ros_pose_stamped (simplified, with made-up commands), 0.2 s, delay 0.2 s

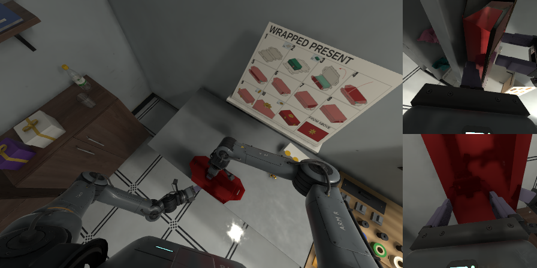R 341 -28 71, -10 5 -99, -93 36 11, 87. L 242 17 25, 57 -67 -48, 31 -36 88, 0. Base. Camera 216 14 890, 37 9 -92, 24 -97 0
right_pose: {position: {x: 0.3410, y: -0.0285, z: 0.0707}, orientation: {x: 0.564, y: -0.824, z: -0.049, w: 0.029}}
right_gripper: {position: 0.0873}
left_pose: {position: {x: 0.2423, y: 0.0172, z: 0.0247}, orientation: {x: 0.806, y: 0.297, z: 0.177, w: 0.480}}
left_gripper: {position: 0.0000}
base: {forward: 0.0000, left: 0.0000, turn_left: 0.000}

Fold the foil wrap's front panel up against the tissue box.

right_pose: {position: {x: 0.3432, y: -0.0325, z: 0.0620}, orientation: {x: 0.563, y: -0.824, z: -0.058, w: 0.040}}
right_gripper: {position: 0.0888}
left_pose: {position: {x: 0.2488, y: 0.0134, z: 0.0249}, orientation: {x: 0.806, y: 0.297, z: 0.177, w: 0.481}}
base: {forward: 0.0001, left: 0.0000, turn_left: 0.000}
